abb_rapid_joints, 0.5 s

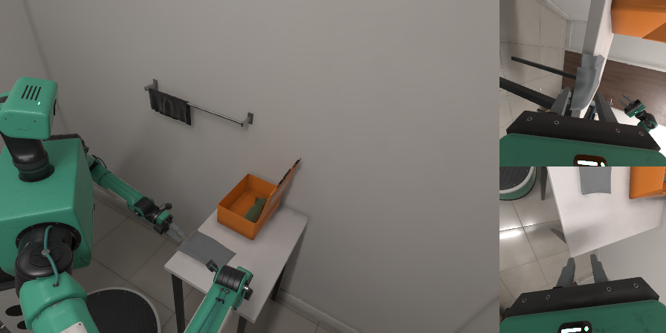R joints 74 71 -81 117 79 -61 -83, 555 -313 161, 33 27 -90, 69 59 43, 31. L joints -2 46 -46 122 -162 15 -78, 426 87 5, 59 -73 -34, 22 -26 94, 50. Torso joints 655. Base. Camera 312 -755 1063, 35 71 -61, 93 -36 10
T_ROB_R: MoveAbsJ [73.7,71.0,-81.2,117.2,79.0,-61.3,-83.4], vmax, fine, tool0;
T_ROB_R: g_MoveTo 30.9;
T_ROB_L: MoveAbsJ [-1.7,46.2,-45.7,121.9,-161.7,14.8,-78.2], vmax, fine, tool0;
T_ROB_L: g_MoveTo 49.9;
Set_torso [654.6];
Set_base [0.0,0.0,0.0];

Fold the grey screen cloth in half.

T_ROB_R: MoveAbsJ [73.7,71.0,-81.3,117.2,79.0,-61.3,-83.4], vmax, fine, tool0;
T_ROB_L: MoveAbsJ [-2.2,43.3,-44.4,120.3,-158.2,15.7,-83.2], vmax, fine, tool0;
T_ROB_L: g_MoveTo 54.9;
